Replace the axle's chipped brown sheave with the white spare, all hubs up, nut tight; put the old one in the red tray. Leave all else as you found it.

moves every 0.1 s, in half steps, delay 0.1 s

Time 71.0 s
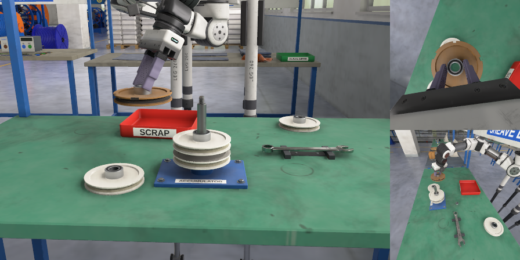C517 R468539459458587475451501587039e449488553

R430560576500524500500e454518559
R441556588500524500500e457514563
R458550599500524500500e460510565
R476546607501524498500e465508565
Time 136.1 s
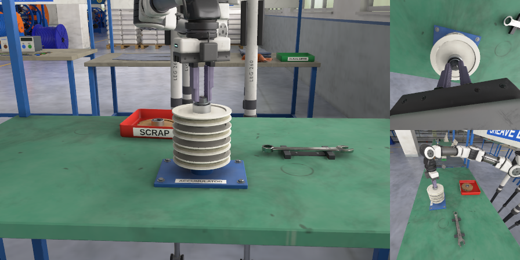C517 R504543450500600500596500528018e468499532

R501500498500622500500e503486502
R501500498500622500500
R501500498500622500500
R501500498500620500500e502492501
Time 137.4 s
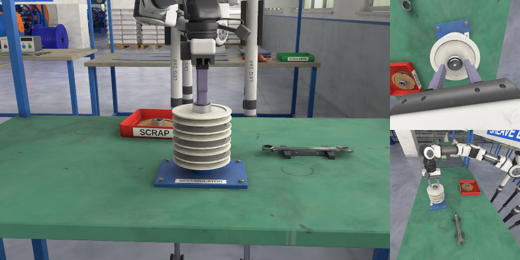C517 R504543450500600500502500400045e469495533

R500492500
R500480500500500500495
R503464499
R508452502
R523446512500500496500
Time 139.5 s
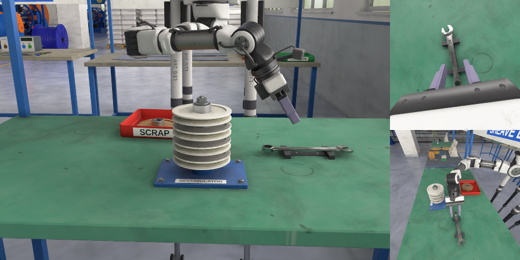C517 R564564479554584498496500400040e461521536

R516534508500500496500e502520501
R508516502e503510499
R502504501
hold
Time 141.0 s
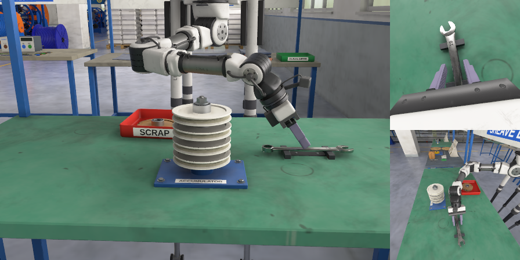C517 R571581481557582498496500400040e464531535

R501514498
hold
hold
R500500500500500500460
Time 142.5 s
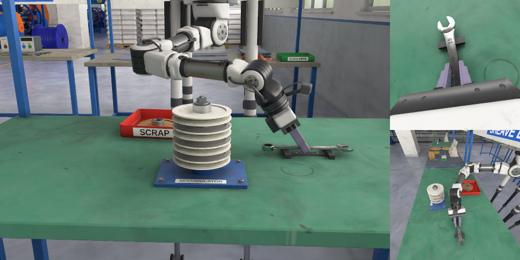C517 R572583481557582498496500400019e465531535

R466424486
R450416479500502500500e473456514
R432414473500504500500
R422416471500504500500
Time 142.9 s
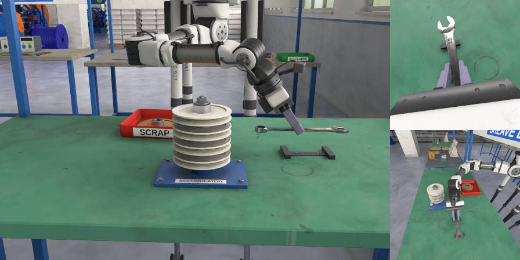C517 R565568478557582496494500400019e460524536

R414420468500506500500
R408428470500506500500
R406434470500506500500e470470526
R401438470500506500500
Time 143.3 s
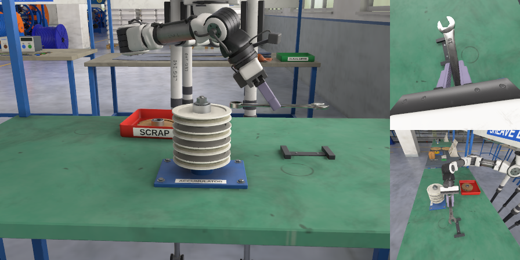C517 R547551472557582494490500400019e454518542

R398442470500508500500
R396450471502508501500e477476526
R393454472500506500500e482478522
R389460474500506500500e484482518
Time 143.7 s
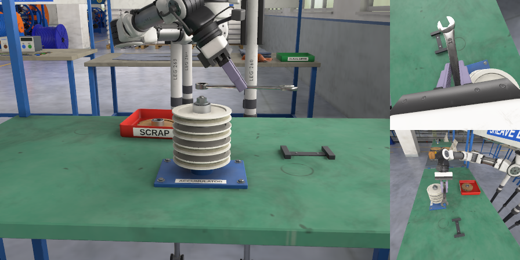C517 R526539466556582492485500401019e448512547

R386468475500508500500e485488521
R385474476500508500500e488486516
R383488480500506500500e491494511
R383492480500506500500e494494510
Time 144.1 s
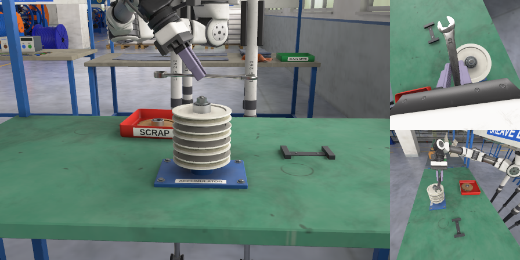C517 R502532461556582489481500402019e445509551

R387510482502506501500e498500508
R393524483500504500500e500506500
R411538488500504500500
R434546492
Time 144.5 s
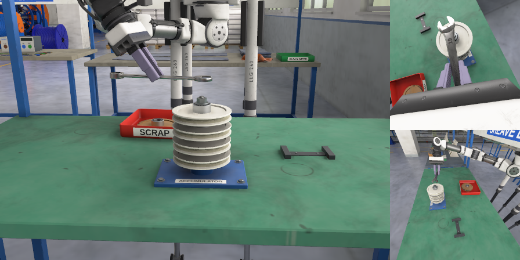C517 R480532457556582487477500403019e444509552

R463540496
R482528498
R494514499
R497504501500502500500
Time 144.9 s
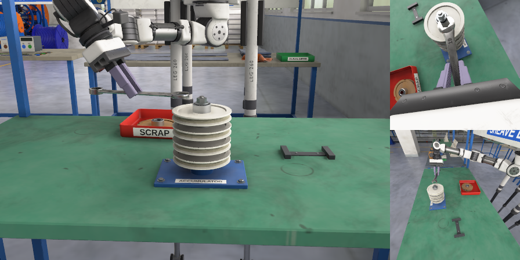C517 R468541456556582486476500403019e444513552

hold
hold
hold
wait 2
R506500499500498500500
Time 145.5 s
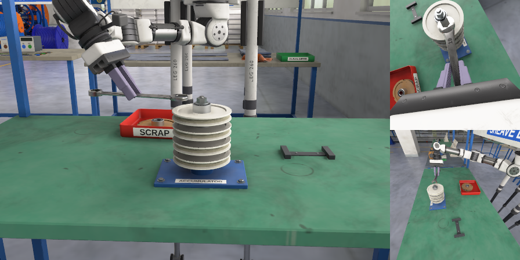C517 R467542456556582486475500403019e444513552

R509502496500496500500
R518502494500494500500
R525502494500492500500
R531502496500494500500
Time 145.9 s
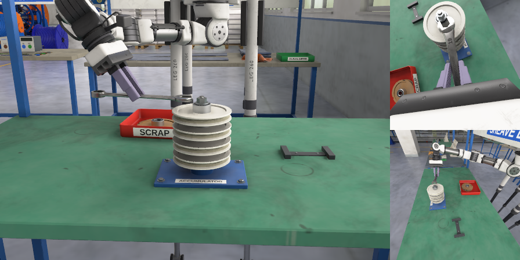C517 R470542455556582488478500402019e445513551

R533502497500496500500
R529500499
R524498503e497498505
R515498507498506499500e486498515
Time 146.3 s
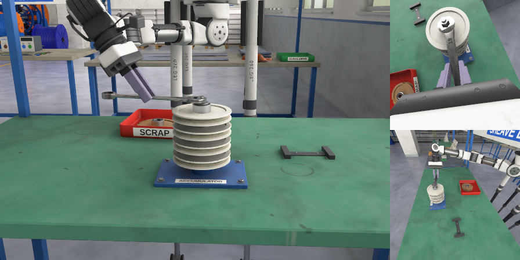C517 R477543454556582490481500402019e447514549

R510498511500510500500
R509498515501516498500
R507498519501520498500
R510498522499524497500
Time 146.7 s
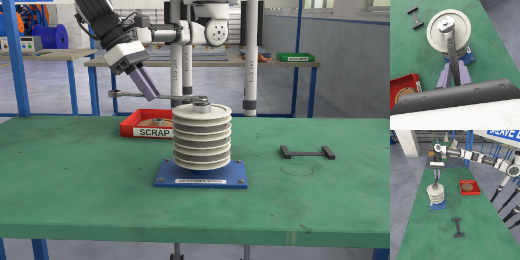C517 R478543457555582484472500404019e443514553

R511498523499526497500
R513496524499528497500
R514496523499526497500e474496545
R514496520499524497500e480492537
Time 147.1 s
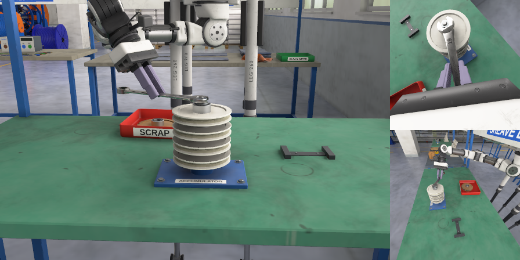C517 R480543462550582473454500411019e437515563

R514496520502522497500e484492534
R513498517502520497500
R514498516500516496500
R512498512499514497500
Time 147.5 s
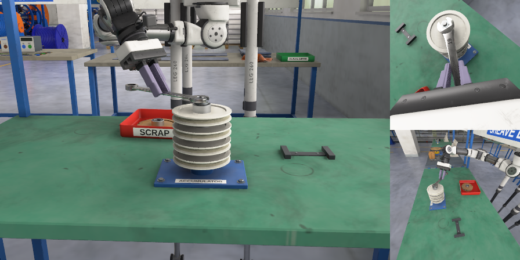C517 R482543465546582466441500419019e433513570

R510498511499512497500
R509498508501508498500
R507498507502506497500
hold
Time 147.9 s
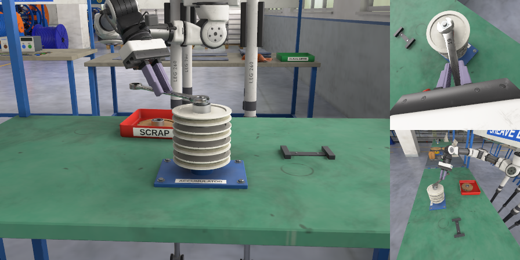C517 R483543466543582463436499423019e432512573

hold
R503498499501496498500
R499498494501488498500
R497498493501488498500
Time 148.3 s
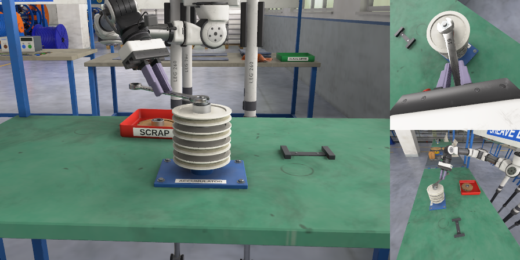C517 R483543466545582464437500422019e432513573

R497500493500488500500
R495500497
R490498501
R480498506
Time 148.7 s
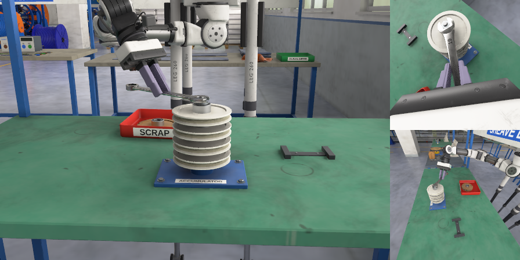C517 R482543465547582467442500419019e433514570

R472498511
R465498516
R461498521500498500500
R465496535e486498534
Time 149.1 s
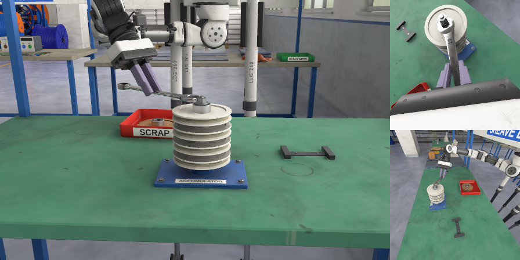C517 R475543468547582467443500418019e432515573

R476492546500496500500e483496546
R500490561500494500500e483500551
R525494570500492500500e484508553
R556500570500490500500e488508542
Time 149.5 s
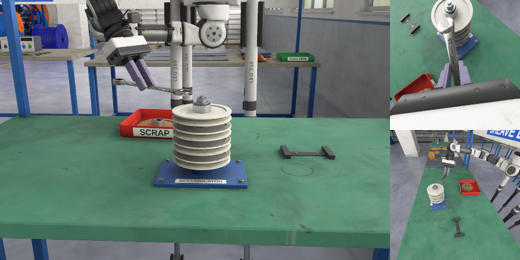C517 R473542478548582469445500416019e429515582

R580506561501486498500e493506526
R598516546501484498500e499508502
R608520534500482500500e504506482
R612526520500482500500e508506465
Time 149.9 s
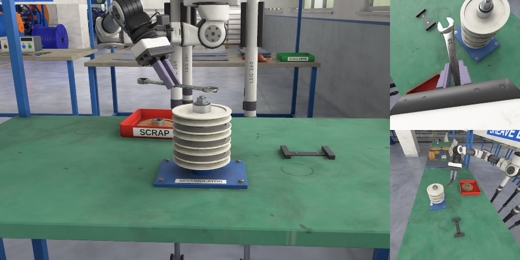C517 R490544490551582474454500411019e427517587

R613530511501482498500
R613532504501482498500
R612534498498480499500e525508433
R610538493498480499500
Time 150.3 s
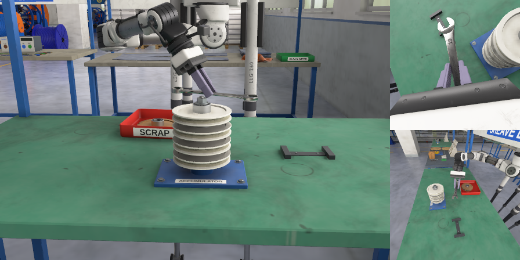C517 R514551492554582481466501406019e430518577

R610538490500482500500
R609538487500482500500
R607540483498484499500e551512421
R606544481498484499500e557512422
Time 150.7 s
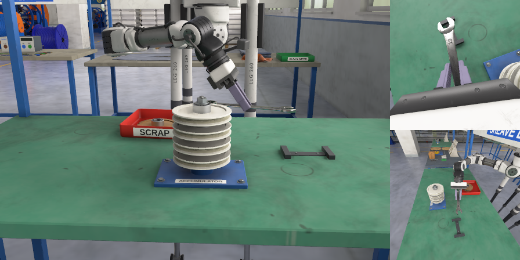C517 R537559490556582489480501402019e438521560

R602544478500484500500
R598546478500486500500
R589546477500490500500
R576544479498492499500e557522453
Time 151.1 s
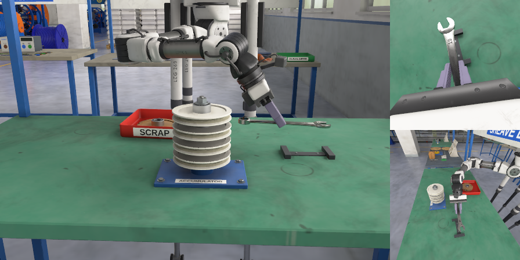C517 R559569485556582495491501400019e452525544

R561544481498494499500e548516464
R541542487
R524542491500498500500
R512536496
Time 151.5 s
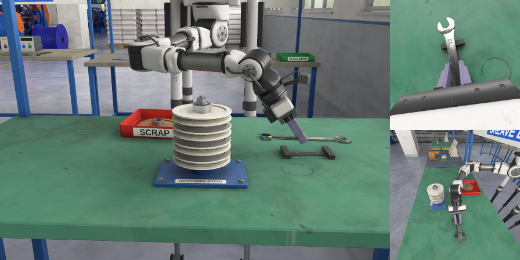C517 R571579481557582497494500400019e463529535

R504530500
R500518500
R498510499500502500521
hold
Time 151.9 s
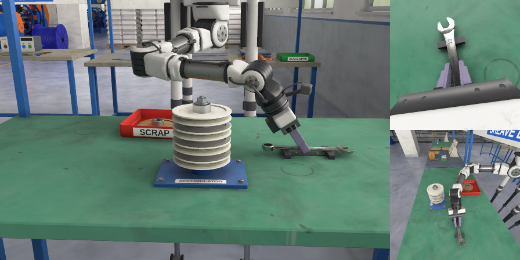C517 R572584481557582497495500400019e465533535

R498504499500500500500
hold
hold
hold
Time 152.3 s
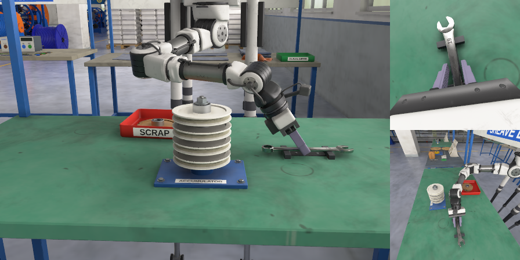C517 R572585481558582497495500400037e464534535

hold
hold
R500492500500500500540
R500480500
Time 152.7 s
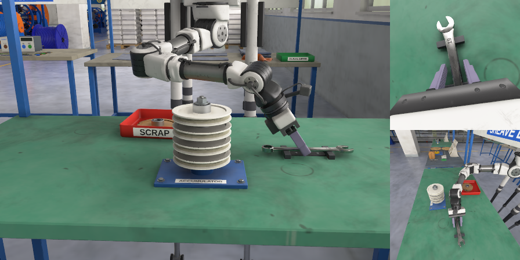C517 R572585481557582497495500400047e464533535

R496462502
R490446508e486466503
R482428517
R473416525
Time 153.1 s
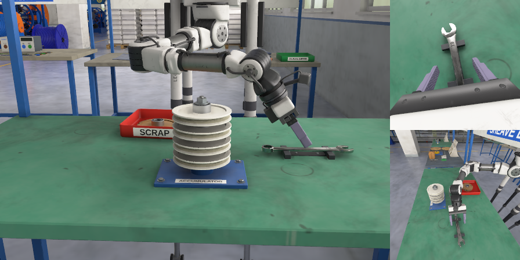C517 R570575482557582497494500400080e463529535

R459412536
R452416543e451456538
R451426545
R455440543
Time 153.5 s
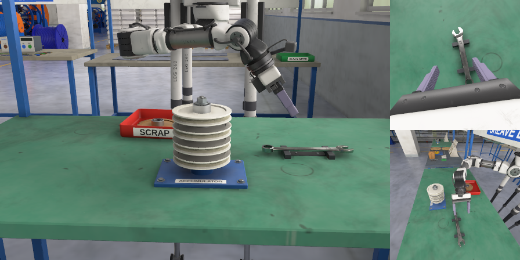C517 R562557490557582497494500400080e455520541

R467460531
R479476520
R489490510
hold
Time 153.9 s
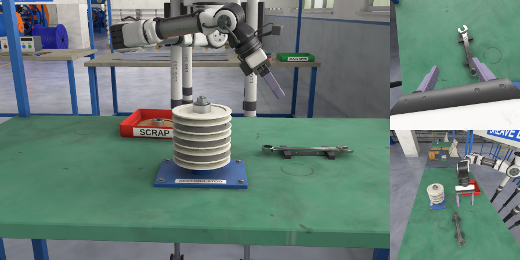C517 R555550496557582497494500400080e448517547

hold
hold
hold
hold
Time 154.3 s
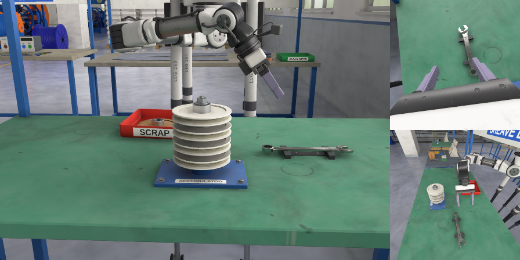C517 R555550496557582497495500400080e448516548

hold
hold
hold
hold
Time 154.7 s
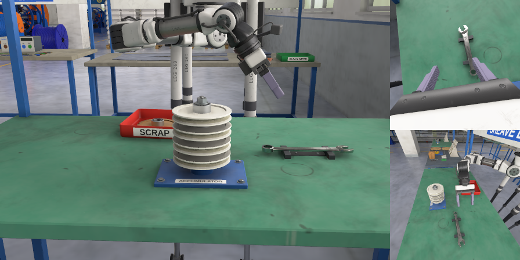C517 R555550496557582497495500400080e448516548

done
